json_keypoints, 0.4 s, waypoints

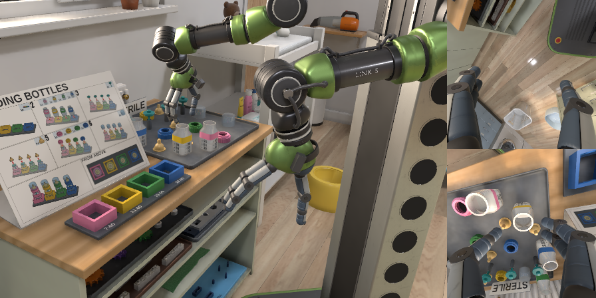R 357 -395 134, 0 0 -100, 75 66 0, 65, tips 0 -42 145, 12 40 146, -12 40 146. L 258 219 169, 30 0 -95, -95 0 -30, 126, tips 0 75 145, 12 -74 147, -12 -74 147. Base. Camera 471 867 592, -17 -89 -41, -98 17 5
{"right": {"points": [357.3, -394.7, 253.6, 325.6, -422.6, 133.6, 389.0, -366.4, 133.6], "thumb": [0.0, -41.5, 145.3], "index": [11.5, 40.4, 146.5], "middle": [-11.5, 40.4, 146.5]}, "left": {"points": [221.9, 218.9, 283.6, 188.6, 218.8, 147.1, 327.8, 218.3, 191.4], "thumb": [0.0, 75.2, 145.4], "index": [11.5, -74.1, 146.5], "middle": [-11.5, -74.1, 146.5]}, "base": [0.0, 0.0, 0.000]}

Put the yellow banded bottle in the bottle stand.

{"right": {"points": [358.9, -392.3, 198.8, 327.4, -420.8, 78.7, 391.1, -363.6, 78.9], "thumb": [0.0, -42.2, 145.7], "index": [11.5, 40.7, 146.5], "middle": [-11.5, 40.7, 146.5]}, "left": {"points": [221.4, 219.0, 283.5, 188.4, 218.9, 147.0, 327.5, 218.5, 191.5]}}
